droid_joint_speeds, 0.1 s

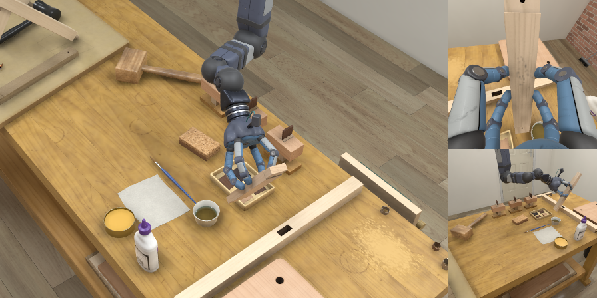R joints -21 0 110 -58 -41 146, 312 355 217, 34 81 -48, 63 -57 -52, 56, tips 0 -37 146, 34 2 146, 1 35 146, -35 -2 146. Torso joints 590. Base. Camera 1019 1047 1322, -46 -53 -71, -77 63 3

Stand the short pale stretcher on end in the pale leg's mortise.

[-0.22, 0.17, -0.50, -0.06, 0.67, 0.12, 0.73, 0.000, 0.000, 0.000, 0.000, 0.000, 0.000, 0.000, 0.000, 0.000, 0.000, 0.000, 0.000, 0.000, 0.000, 0.000, 0.00]
